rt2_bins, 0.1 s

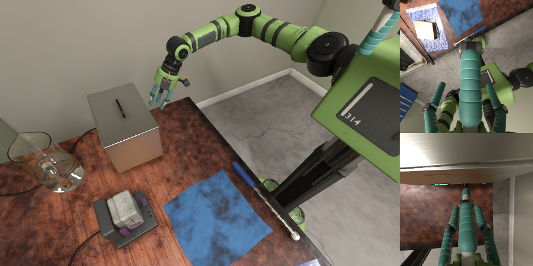R 480 -540 1026, 44 -2 -90, 41 -88 22, 40. L 348 -27 1457, 0 0 -100, 0 -100 0, 102. Camera 657 10 1552, -37 -50 -79, -84 53 6

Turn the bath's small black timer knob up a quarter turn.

0 131 129 117 128 128 128 154 128 128 128 128 128 128 0
